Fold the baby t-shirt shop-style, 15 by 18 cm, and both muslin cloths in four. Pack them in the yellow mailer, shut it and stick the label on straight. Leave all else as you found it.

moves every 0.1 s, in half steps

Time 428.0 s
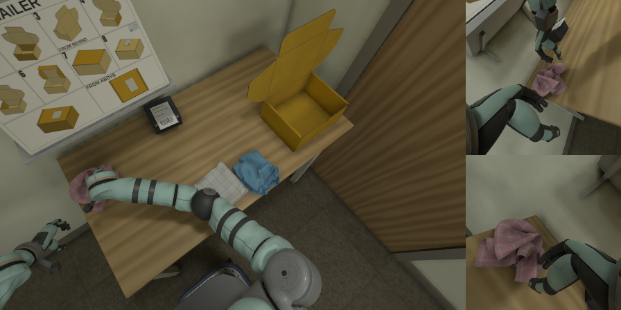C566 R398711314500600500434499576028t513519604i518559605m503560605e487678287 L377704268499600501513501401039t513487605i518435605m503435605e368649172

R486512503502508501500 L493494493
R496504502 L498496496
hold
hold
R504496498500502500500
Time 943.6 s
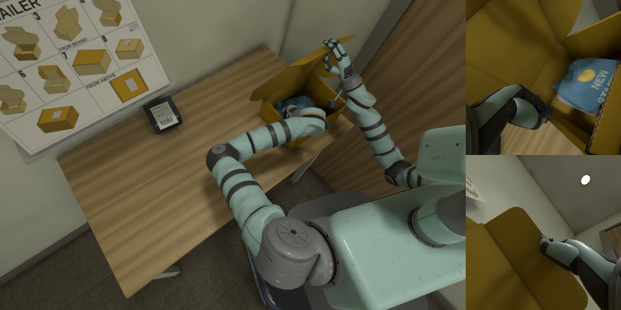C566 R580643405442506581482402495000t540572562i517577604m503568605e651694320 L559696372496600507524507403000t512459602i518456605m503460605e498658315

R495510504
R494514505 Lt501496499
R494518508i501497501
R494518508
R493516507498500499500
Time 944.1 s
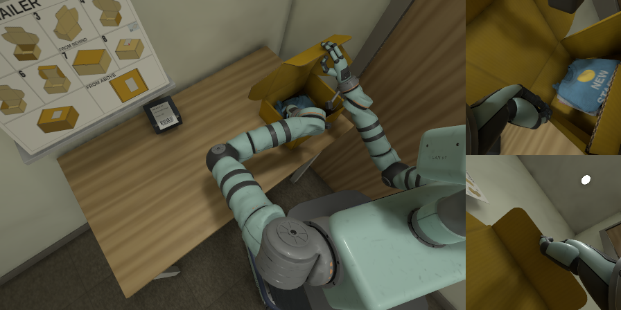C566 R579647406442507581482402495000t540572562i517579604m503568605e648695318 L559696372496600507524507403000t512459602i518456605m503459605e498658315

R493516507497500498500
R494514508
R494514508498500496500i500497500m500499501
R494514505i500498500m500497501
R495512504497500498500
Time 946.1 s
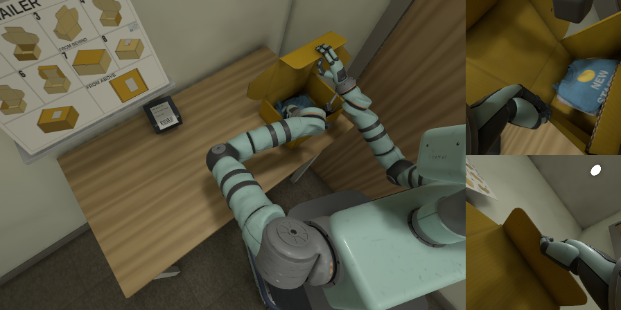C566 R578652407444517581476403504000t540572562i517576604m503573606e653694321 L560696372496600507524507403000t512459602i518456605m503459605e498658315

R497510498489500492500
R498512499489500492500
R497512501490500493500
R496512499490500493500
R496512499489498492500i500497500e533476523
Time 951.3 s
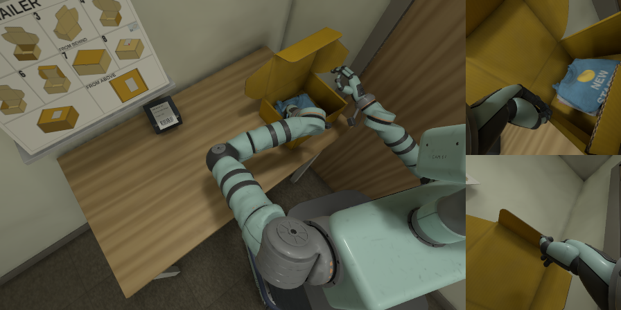C566 R594666395438546564492415552000t540572562i517571604m503566605e677690312 L560696372496600507524507403000t512459602i518456605m503459605e498658315

R518506498486506524500t500499500
R520508499486506524500
R519508501485508521500
R518506503485508521500
R515506506486506524500
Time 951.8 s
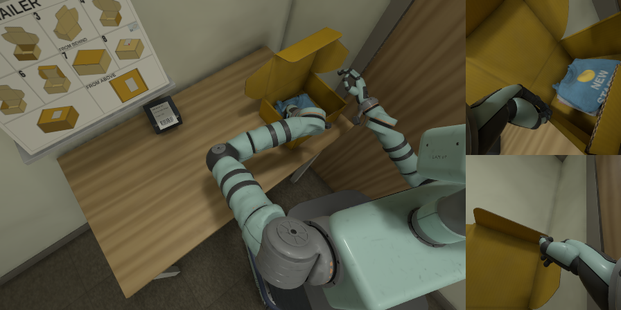C566 R600668396433541562513424564000t540571562i517571604m503566605e673695304 L560696372496600507524507403000t512459602i518456605m503459605e498658315

R517506507486506524500
R516504509487506522500
R516504511487506522500t500501500
R518504513486506524500
R520504514486506524500e488506496
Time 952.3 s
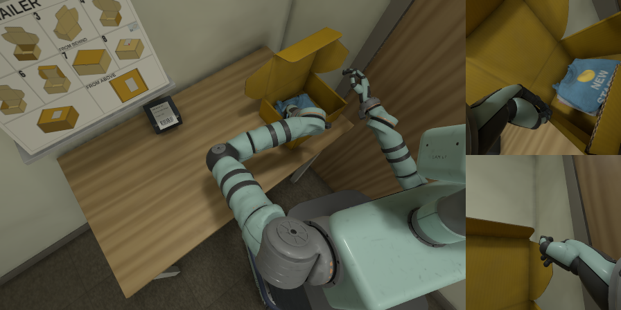C566 R604670399428534560531438572000t540572562i517571604m503566605e667698300 L560696372496600507524507403000t512459602i518456605m503459605e498658315

R523504516487508522500
R525502517485508521500
R525500517484506523500
R525502517486506524500
R523504519487506522500
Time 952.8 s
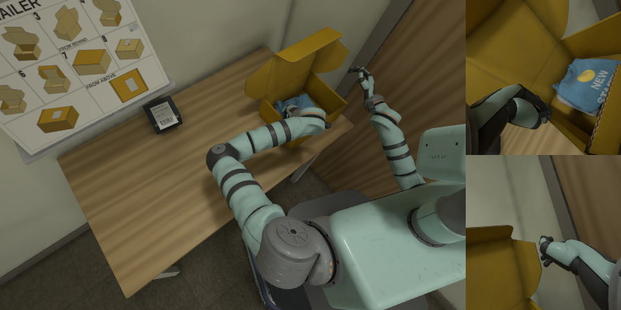C566 R612671405424526560548460578000t540572562i517571604m503566605e665699300 L560696372496600507524507403000t512459602i518456605m503459605e498658315

R522504518487506522500
R519502515487506522500
R514504515486508524500
R509506511484508523500
R503506509485506521500e476502503
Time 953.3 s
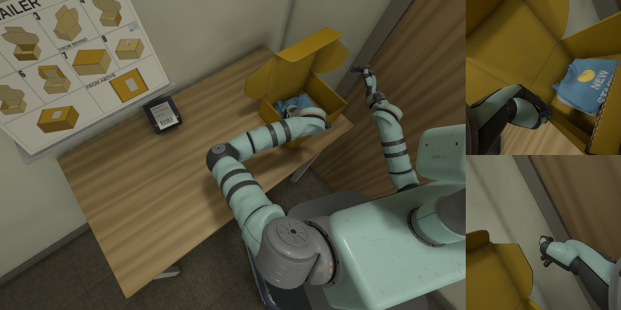C566 R616673409423518562559481579000t540572562i517571604m503566605e659700301 L560696372496600507524507403000t512459602i518456605m503460605e498658315

R488508521488506521500e474500516
R477510533489506519500e471498528
R470510535490504515500e474496533
R471508531493502510500e481492531
R483502517497502505500e490494518
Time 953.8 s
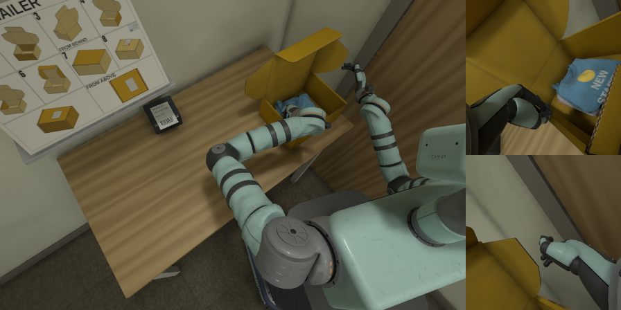C566 R610676417423512563563499577000t540572562i517571604m503566605e653699307 L559696372496600507524507403000t512459602i518456605m503460605e498658315

R495498504
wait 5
R500496500
hold
R500498500
Rt500499500
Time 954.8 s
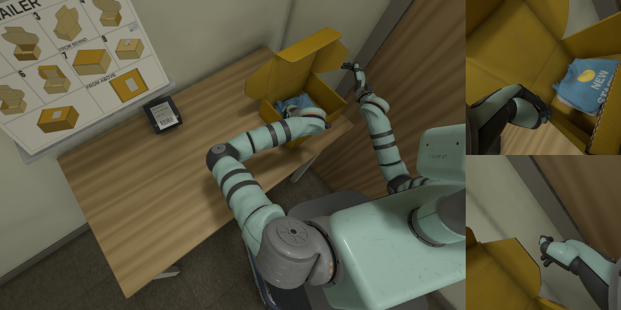C566 R610676418424512563564500577000t540572562i517571604m503566605e653699308 L559696372496600507524507403000t512459602i518456605m503459605e499658315

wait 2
R493498500
R486498500e498500506
R477498498e502498508
R471498497e499498509
R469498496t500501500e497498508
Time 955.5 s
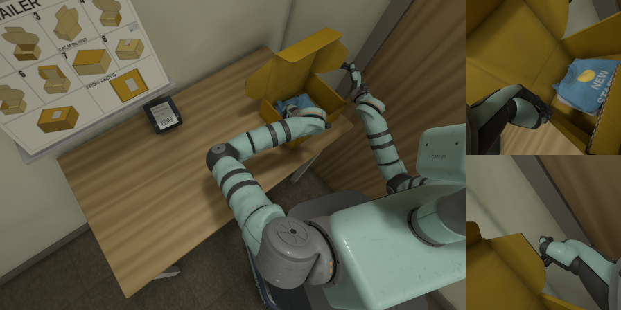C566 R607676417424512563564500577000t540571562i517571604m503566605e652699309 L559696372496600507524507403000t512459602i518456605m503460605e498658315

R470498494e497498508
R471496492e500496507
R471498489e501496506
R470498487e499498504
R470498487t501500500e493500503
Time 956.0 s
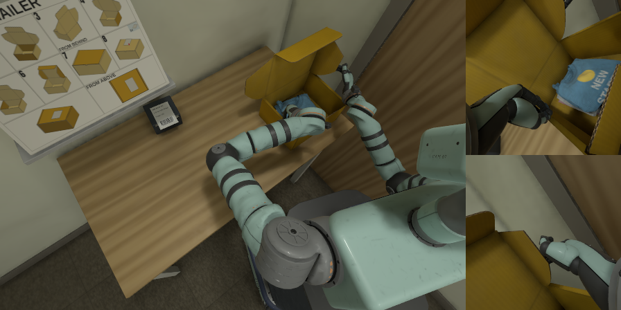C566 R599676415424512563564500577000t540572562i517571604m503566605e652698310 L559696372496600507524507403000t512459602i518456605m503459605e499658315

R470498491e494500505
R469496493499498502500e499496512
R470496494e496498509
R470496494500496500500
R469498493e494496508
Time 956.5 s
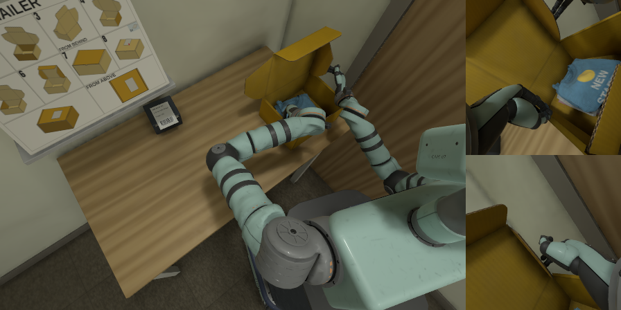C566 R590676413423512562563500578000t541572562i517571604m503567605e650698312 L559696372496600507524507403000t512459602i518456605m503459605e498658315

R469498496500496500500e503494514
R471498497500496500500e498494513
R470498498500496500500
R468498500500494500500
R470498501
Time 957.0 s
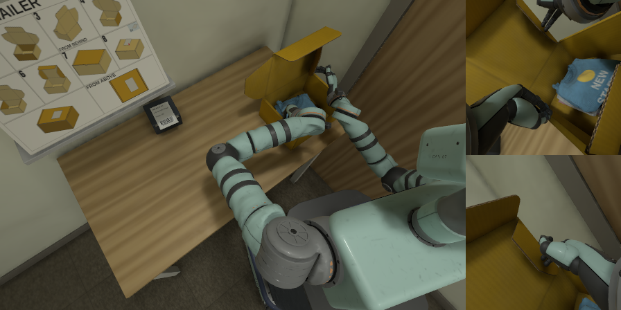C566 R583676412421512560560500580000t541572562i517571604m503568605e647697315 L559696372496600507524507403000t512459602i518456605m503459605e499658315

R471496504500496500500t499500500m500498500
R469496506500494500500
R475498505
R483498503
R490498500
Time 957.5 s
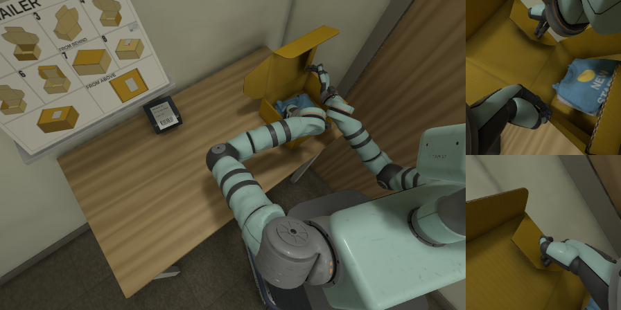C566 R576676413419512557557500582000t540572562i517571604m503567605e643696317 L559696372496600507524507403000t512459602i518456605m503459605e499658315

hold
hold
hold
hold
R509498494
R522498489501502498500t500499500
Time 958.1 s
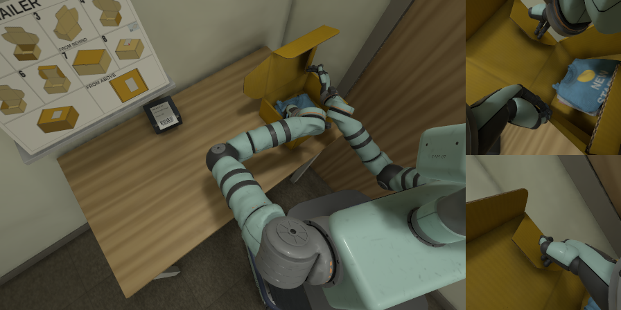C566 R577676412419512557558500582000t540572562i517571604m503566605e644696317 L559696372496600507524507403000t512459602i518456605m503460605e499658315

R536498483e531506487
R544498482500504500500e539506483
R551498487498504499500
R555498492498504496500
R555498494498504496500
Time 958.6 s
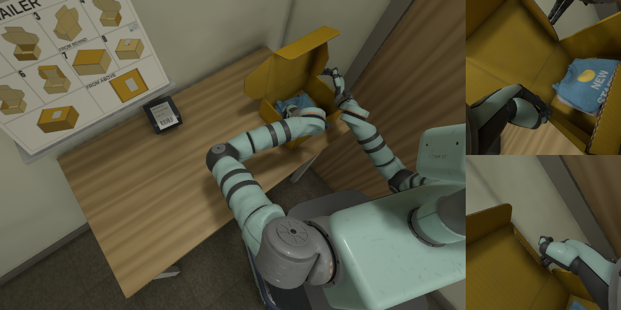C566 R591676409421514560561500580000t540571562i517571604m503566606e654697312 L559696372496600507524507403000t512459602i518456605m503460605e498658315

R552500495498506496500t500501500
R547502491493506493500e538496495
R542502488489504488500
R537504485487502484500
R534506482485502483500
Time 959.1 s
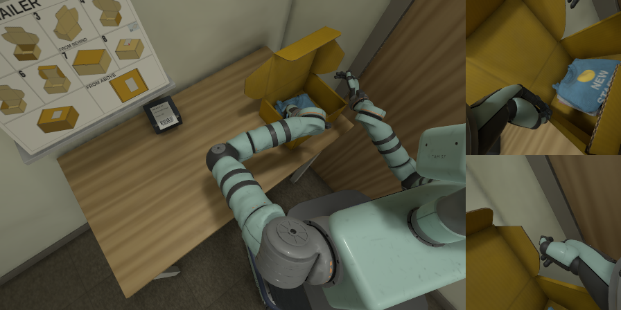C566 R603678407426528561563500577000t540572562i517571604m503566606e664696311 L559696372496600507524507403000t512459602i518456605m503460605e498658315

R527508482485504483500
R519510484485504483500
R511514484485504483500
R509514484484506484500
R507516483484506484500
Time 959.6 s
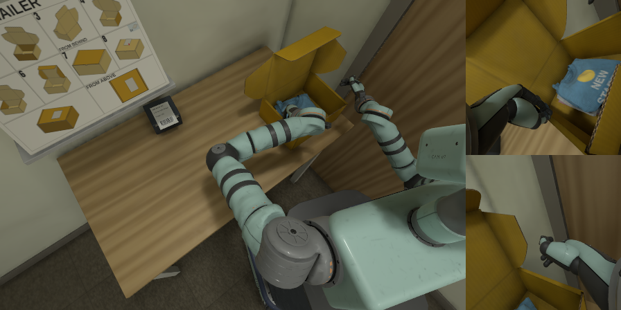C566 R609683403435548559567500574000t540572562i517571604m503566605e666696310 L559696372496600507524507403000t512459602i518456605m503460605e498658315

R504518483484504484500e493500503
R502522487484504484500
R501522488486504485500
R498518492489504488500
R496514495492504490500
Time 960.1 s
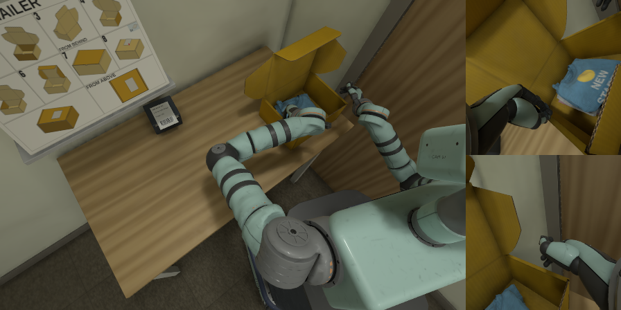C566 R610689399444563554570500572000t540572562i517571604m503566605e663696310 L559696372496600507524507403000t512459602i518456605m503460605e498658315

R498506496495502494500
hold
hold
hold
R501498496502498501500
R505498493502494504500
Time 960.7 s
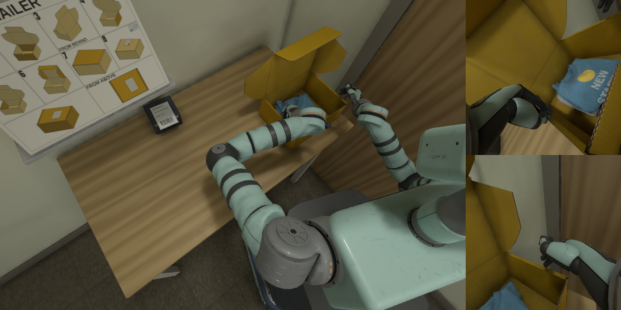C566 R610690399445564554570500572000t540572562i517571604m503566605e662697309 L559696372496600507524507403000t512459602i518456605m503460605e498658315

R508498491504492505500
R510500490505490506500
R510502490505488506500
R508502489505488506500
R507502490505488506500e542486488
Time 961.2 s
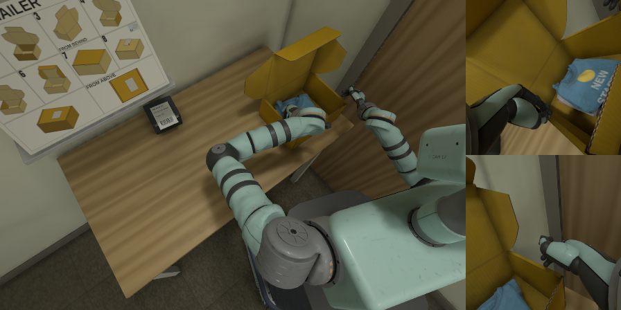C566 R612691396436559550562500578000t540572562i517571604m503566606e671695305 L559696372496600507524507403000t512459602i518456605m503460605e498658315

R507504493505488506500
R506506492505488506500t500499500
R506506492505490506500
R503508495502494504500
R501510496
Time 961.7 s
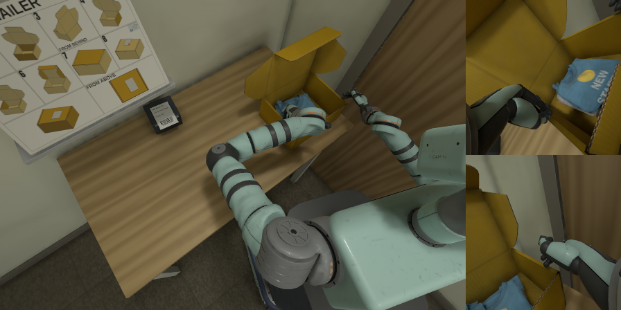C566 R614693395429553547555500584000t540572562i517571604m503566605e680692302 L559696372496600507524507403000t512459602i518456605m503459605e498658315

R498506496500498500500
R498502499t500500499
hold
Rt500501500
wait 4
R500496500
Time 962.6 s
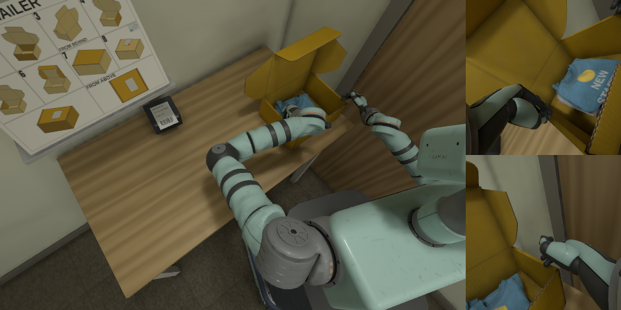C566 R614694394429553546554500584000t540572562i517571604m503566605e680692302 L559696372496600507524507403000t512459602i518456605m503460605e498658315

R502496501
R502498501
R502500501
R500502500
R498502499
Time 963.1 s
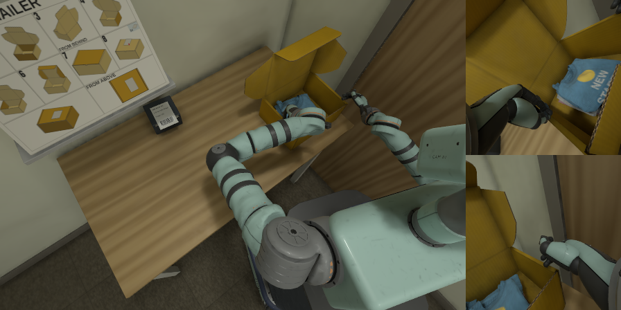C566 R615694395428553546554500584000t540572562i517571604m504565605e681692302 L559696372496600507524507403000t512459602i518456605m503460605e498658315

R498502499
R498502499
hold
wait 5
R498502499 L492488497502498497500t501499500i499505498m500500499
R498504499 L487470494506496492500t501511502i500495500m499490501
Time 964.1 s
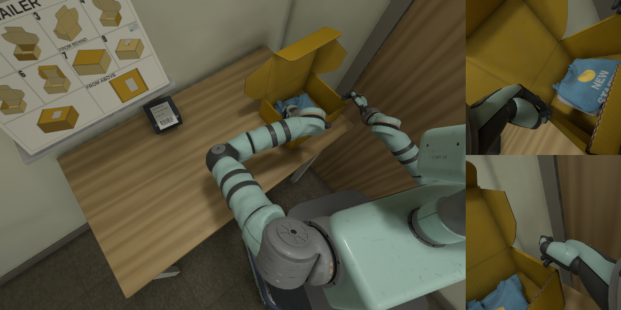C566 R615695395429553546554499584000t540572562i517571604m505565605e681692302 L559695372497600507524508403000t512459602i518456605m503459605e498658314

L481456492507492486500t501523503i501484501m500480502
Rm499501500 L476450488510490482500t501527502i500481500m500477501
L470456487511488481500t500521501i499483500m501483500
L466464489512488479500i499491499
Rt500499500 L464468489513488478500
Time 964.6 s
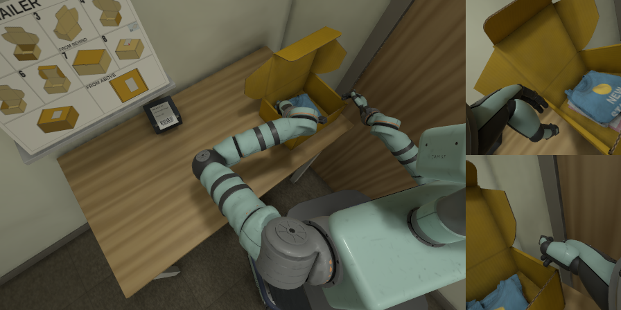C566 R615695395429553546554499584000t540572562i517571604m505565604e681692301 L553684369512598518535512407037t513485604i518436606m503436605e488657308

Rm499500501 L461470490513486478500
L459474489512486479500e457500463
L458478490512488479500e457498460
L459480493513488478500
L459480496513486478500
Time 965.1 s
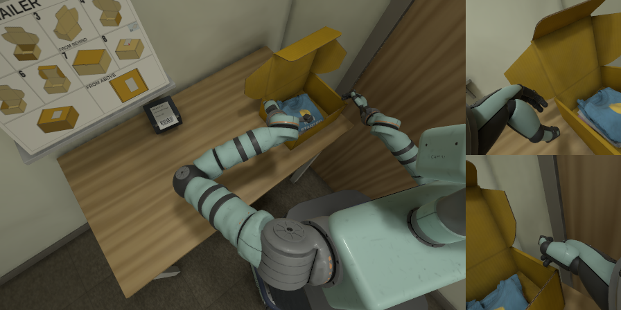C566 R615695395429553546554499584000t540571562i517571604m505565605e681692301 L543678367527591531548515413039t513487604i518435605m503435605e477658297

L459482496513486478500
L461484497513488478500
Rt500501500 L463484501512488479500
L463484504512486479500
Rm499500500 L467484506513486478500
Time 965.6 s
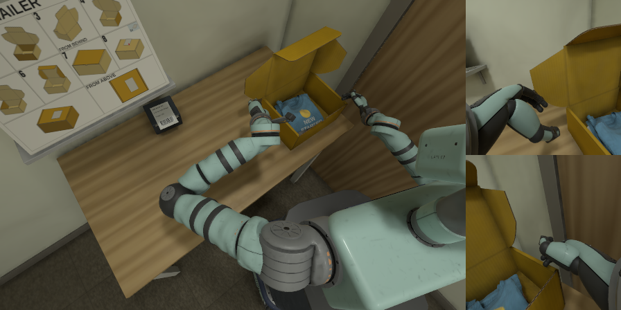C566 R615695395429553546554499584000t540572562i517571604m505565605e681692301 L531673367542578548563513423039t513487604i518435605m503435605e470660285

L470484508513488478500
L470484511513488478500e489504473
R498502499499500502500t501500500 L470486516513486478500
L467486519513486478500
Rm500500501 L466486520513486478500
